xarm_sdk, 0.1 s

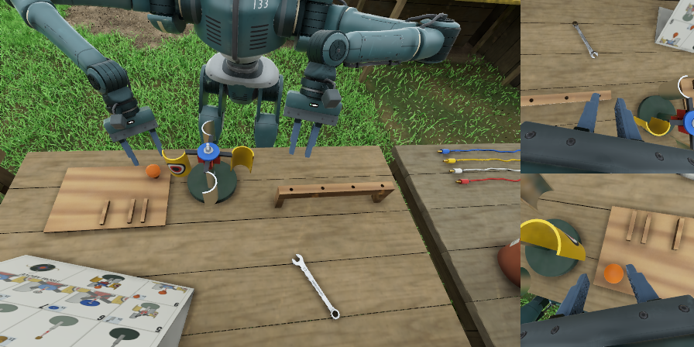R 457 -193 904, 34 28 -90, 59 -81 -3, 58. L 477 197 1035, 50 -4 -87, -9 -100 0, 26. Base. Camera 833 96 1462, -55 3 -84, -9 99 10
right.set_servo_cartesian([457.3, -193.3, 903.7, -178.1, -26.2, 35.4])
right.set_gripper_position(451)
left.set_servo_cartesian([476.7, 197.3, 1035.5, -179.9, -30.0, -5.2])
left.set_gripper_position(199)
base.move(0.0, 0.0, 0.0)

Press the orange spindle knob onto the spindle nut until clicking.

right.set_servo_cartesian([460.2, -196.6, 883.6, -180.0, -28.0, 42.8])
